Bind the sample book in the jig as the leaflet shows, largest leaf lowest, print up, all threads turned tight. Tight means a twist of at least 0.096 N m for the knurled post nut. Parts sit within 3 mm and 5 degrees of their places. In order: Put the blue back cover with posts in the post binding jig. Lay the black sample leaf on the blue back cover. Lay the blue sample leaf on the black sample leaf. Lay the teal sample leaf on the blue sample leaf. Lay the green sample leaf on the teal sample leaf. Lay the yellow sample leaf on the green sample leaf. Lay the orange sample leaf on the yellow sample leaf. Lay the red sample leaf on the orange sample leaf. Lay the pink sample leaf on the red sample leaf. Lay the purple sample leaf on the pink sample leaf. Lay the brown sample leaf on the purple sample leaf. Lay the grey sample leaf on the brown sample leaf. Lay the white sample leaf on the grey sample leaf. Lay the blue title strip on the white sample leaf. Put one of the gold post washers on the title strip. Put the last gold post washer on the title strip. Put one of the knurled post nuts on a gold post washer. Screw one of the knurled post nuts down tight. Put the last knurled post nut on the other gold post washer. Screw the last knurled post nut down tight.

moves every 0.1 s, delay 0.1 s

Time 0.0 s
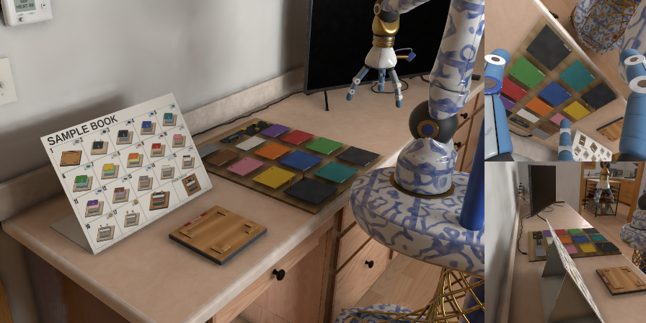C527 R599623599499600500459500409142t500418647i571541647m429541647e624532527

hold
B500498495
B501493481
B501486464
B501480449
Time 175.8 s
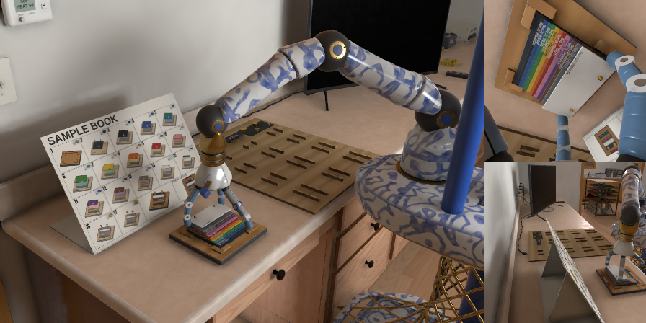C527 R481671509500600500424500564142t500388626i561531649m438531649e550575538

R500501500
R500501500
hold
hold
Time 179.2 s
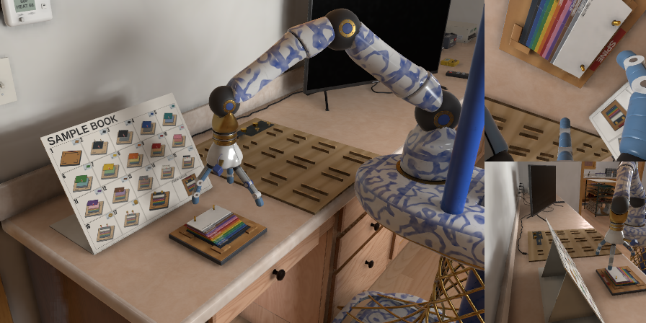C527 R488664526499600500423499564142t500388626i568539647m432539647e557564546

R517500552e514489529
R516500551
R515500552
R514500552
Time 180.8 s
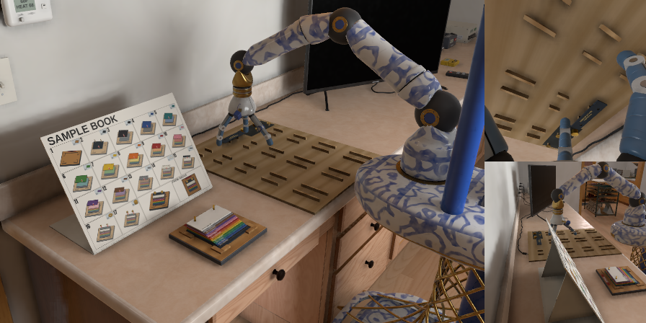C527 R499666619500600500423500564142t500388626i568539647m432539647e568571589

R496503551
R496503545
R497502534
R498501523
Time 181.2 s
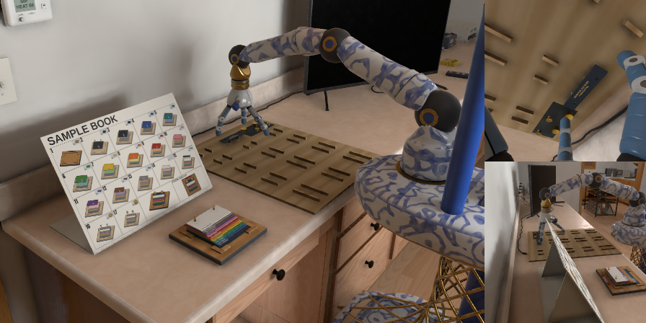C527 R498667640500600500424500564142t500388626i568539647m432539647e565586597

R499500513501500500500
hold
R499500500
hold
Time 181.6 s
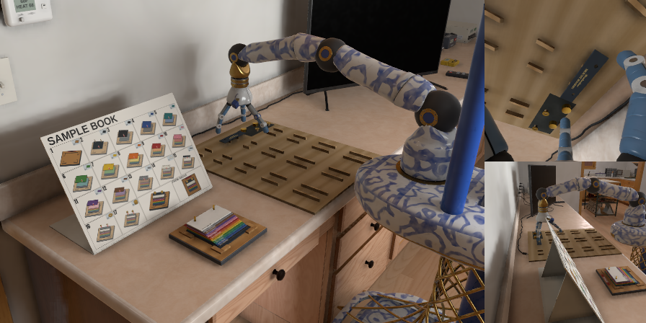C527 R497667644500600500423500564142t500388626i568539647m432539647e564593599

hold
R500510499
R500519499
R500520500
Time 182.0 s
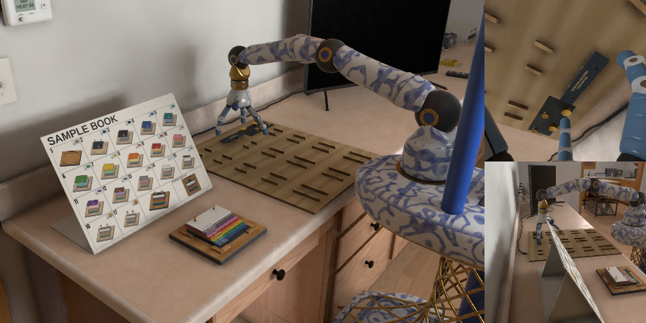C527 R497670644500600500424500564142t500388626i568539647m432539647e563594599

R500517500
R500512500
R500509500
hold
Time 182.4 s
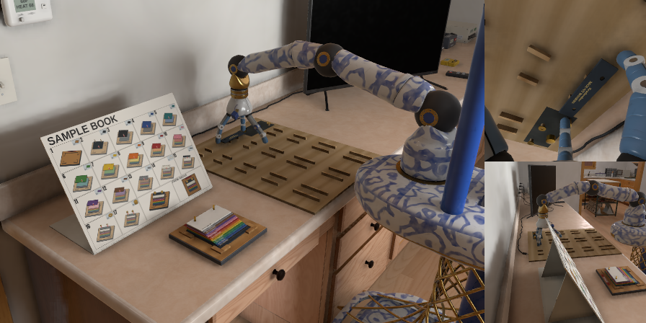C527 R497678644500600500424500564142t500388626i568539647m432539647e563598599

R500501500
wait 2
Ri492495502m507496501
Ri486492504m513492504
Ri487492503m513492503
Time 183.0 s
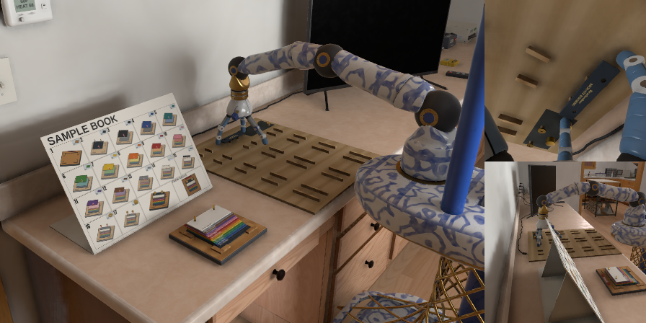C527 R497678644500600500424500564142t500388626i564537648m436537648e563598599

Ri486493502m515492503
Ri483493502m519493503
Ri483495502
Ri484497502m518496502
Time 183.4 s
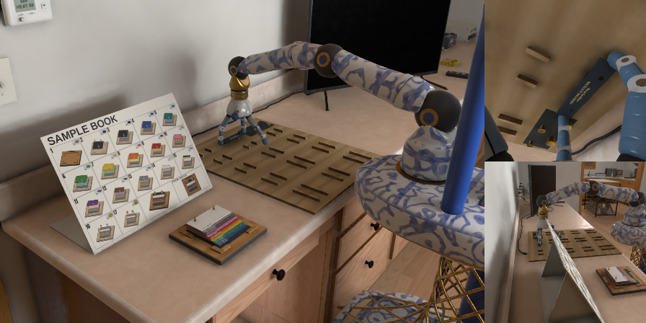C527 R497678644500600500424500564142t500388626i561531649m438532649e563598599

Ri483498502m517497502
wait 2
R500494500
R500488500
R500481500
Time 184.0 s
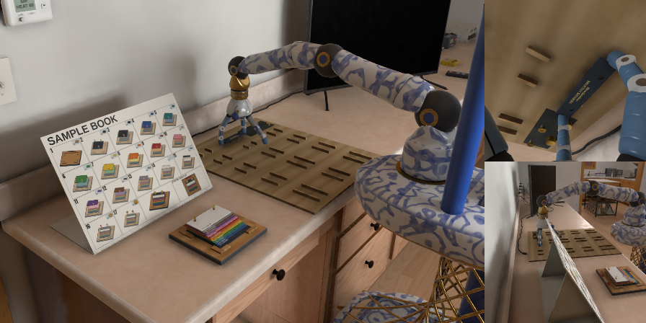C527 R497677644500600500424500564142t500388626i561531649m439531649e563597599

R500477500
R500476500
R501480499
R500488500
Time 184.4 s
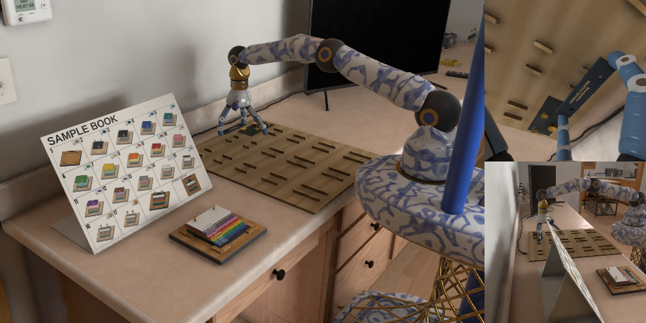C527 R497668644500600500424500564142t500388626i561531649m439531649e563593599

hold
R500500500
hold
R501499498
